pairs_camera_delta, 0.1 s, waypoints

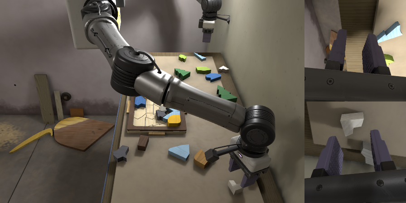R 239 193 699, 0 79 61, -36 -57 74, 44. L 278 -322 1335, 0 79 61, -20 60 -78, 27. Base. Camera 653, 0 -79 -61

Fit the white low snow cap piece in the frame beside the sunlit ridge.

R: position x=-13 y=+16 z=+6 | L: position x=+0 y=+0 z=+0 | base forward=+0 left=+0 turn_left=+0.0
